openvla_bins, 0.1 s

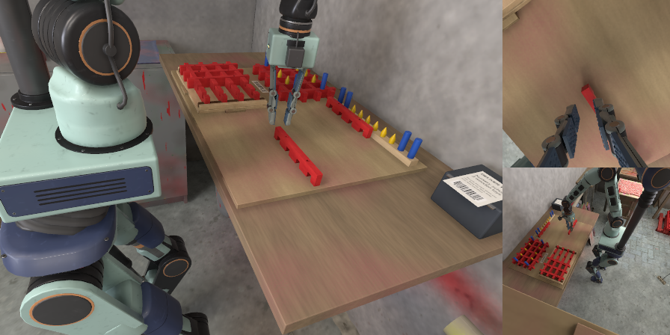R 68 -123 728, -10 80 59, 99 4 11, 24. Base. Camera 1273, 10 -80 -59

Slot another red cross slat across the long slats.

135 137 119 130 117 121 45 128 128 128
